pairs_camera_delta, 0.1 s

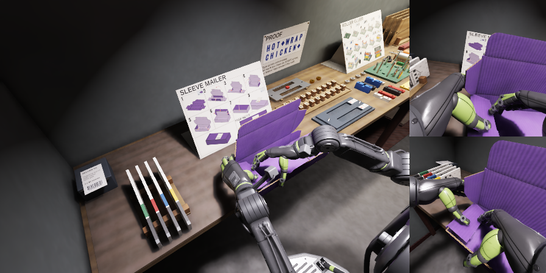R 221 135 744, -25 88 40, -72 -44 53, 93, tips 15 -7 124, 21 101 125, 4 101 125, -13 101 122, -28 101 104. L 137 107 746, 43 -3 90, 74 57 -34, 93, tips 13 5 124, 21 -102 125, 4 -103 125, -13 -104 121, -28 -101 104. Base. Camera 1495, -7 -72 -69

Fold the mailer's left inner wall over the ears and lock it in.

R: position x=+1 y=+2 z=+1 rotation rx=-0.1 ry=+0.1 rz=+0.0 grip=-1 thumb thumb_x=+0 thumb_y=+0 thumb_z=+0 index index_x=+0 index_y=+0 index_z=+0 middle middle_x=+0 middle_y=-1 middle_z=+0 ring ring_x=+0 ring_y=+0 ring_z=+0 little little_x=+0 little_y=+0 little_z=+1 | L: position x=+0 y=+0 z=+0 rotation rx=+0.1 ry=-0.2 rz=+0.1 grip=+3 thumb thumb_x=+2 thumb_y=+3 thumb_z=+0 index index_x=+0 index_y=+0 index_z=+0 middle middle_x=+0 middle_y=+0 middle_z=+0 ring ring_x=+0 ring_y=+0 ring_z=+0 little little_x=-1 little_y=-1 little_z=+0 | base forward=+0 left=+0 turn_left=+0.0
